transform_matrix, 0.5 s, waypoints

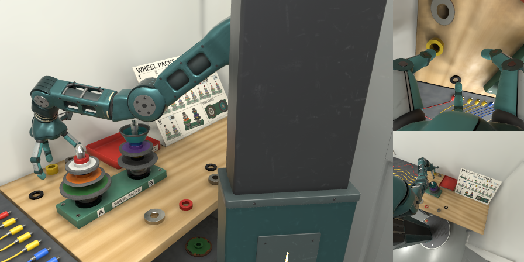R 249 549 54, -3 -3 -100, -79 -62 4, 100, tips 0 -58 153, 50 29 153, -51 29 153. Base. Camera -628 198 541, 91 -6 -41, -7 -100 -1
matrix: 0.617 -0.787 -0.031 0.249 -0.787 -0.616 -0.031 0.549 0.005 0.044 -0.999 0.054; gripper: 0.100; thumb: 0.000 -0.058 0.153; index: 0.050 0.029 0.153; middle: -0.051 0.029 0.153
base: 0.000 0.000 0.000

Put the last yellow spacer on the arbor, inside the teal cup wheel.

matrix: 0.617 -0.785 -0.052 0.249 -0.787 -0.615 -0.044 0.549 0.003 0.068 -0.998 0.033; thumb: 0.000 -0.059 0.153; index: 0.051 0.029 0.153; middle: -0.051 0.030 0.153
